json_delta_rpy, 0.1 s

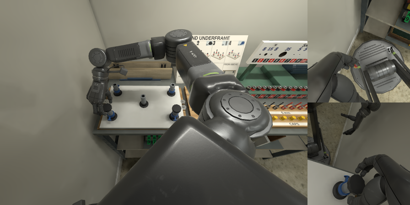R 419 -120 949, 0 0 -100, -47 88 0, 55, tips 15 12 124, 24 81 125, 6 81 125, -10 40 66, -21 39 59. L 101 145 789, -61 -35 -71, -75 -2 66, 96, tips 15 12 123, 21 -106 124, 4 -106 125, -13 -107 122, -28 -104 102. Base. Head -46 54. Camera 47 -54 1418, 40 -42 -81, -72 -69 1

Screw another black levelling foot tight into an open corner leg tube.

{"right": {"position": {"x": 0.3, "y": 0.6, "z": 0.3}, "rotation": {"roll": 0.2, "pitch": 0.0, "yaw": 1.5}}, "left": {"position": {"x": 0.3, "y": 0.4, "z": -0.1}}}
